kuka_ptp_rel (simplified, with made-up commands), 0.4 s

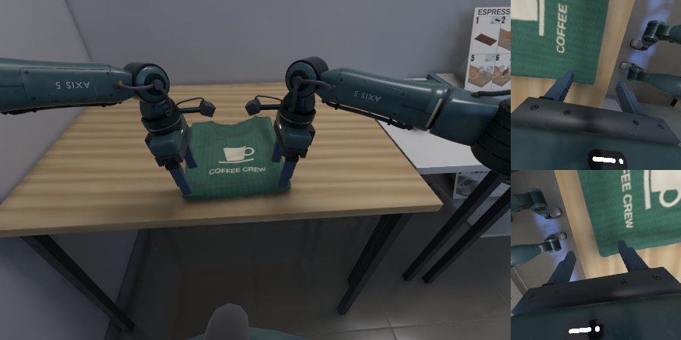R joints 87 28 -88 78 -84 84 -41, 531 -100 83, -5 18 -98, 100 1 -4, 78. L joints 105 25 -117 79 -61 68 -46, 527 101 85, -6 -19 -98, -100 1 6, 78. Torso joints 349. Base. Head -5 42. Camera 113 -8 463, 74 -7 -67, -9 -100 0

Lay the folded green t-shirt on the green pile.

R: PTP_REL {A1 -0.36, A2 -0.10, A3 -0.12, A4 -0.26, A5 -0.19, A6 -0.30, A7 -0.21}
L: PTP_REL {A1 -0.44, A2 -0.13, A3 -0.08, A4 -0.27, A5 -0.16, A6 -0.25, A7 -0.14}
